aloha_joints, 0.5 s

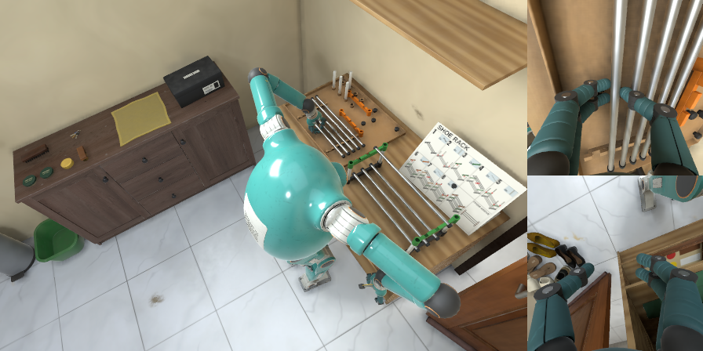R joints 51 86 -118 125 13 -35 26, 124 -393 636, -1 2 -100, 34 94 2, 59, tips 0 -39 145, 12 37 146, -12 37 146. L joints 43 94 -70 114 -123 36 51, 383 444 746, 31 0 -95, 95 0 31, 12, tips 0 15 145, 12 -14 147, -12 -14 147. Torso joints 461. Base. Camera -267 -527 2115, 14 53 -84, 88 -46 -14
[0.754, 1.645, -1.225, 1.986, -2.144, 0.635, 0.894, 0.09, 0.000, 0.015, 0.145, 0.012, -0.014, 0.147, -0.012, -0.014, 0.147, 0.889, 1.503, -2.053, 2.177, 0.229, -0.603, 0.450, 0.47, 0.000, -0.039, 0.145, 0.012, 0.037, 0.146, -0.012, 0.037, 0.146, 0.461, 0.000, 0.000, 0.000]

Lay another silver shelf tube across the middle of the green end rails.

[0.753, 1.646, -1.225, 1.987, -2.147, 0.634, 0.896, 0.00, 0.000, -0.010, 0.132, 0.012, 0.007, 0.137, -0.012, 0.007, 0.138, 0.889, 1.503, -2.053, 2.177, 0.229, -0.603, 0.450, 0.47, 0.000, -0.039, 0.145, 0.012, 0.038, 0.146, -0.012, 0.038, 0.146, 0.461, 0.000, 0.000, 0.000]
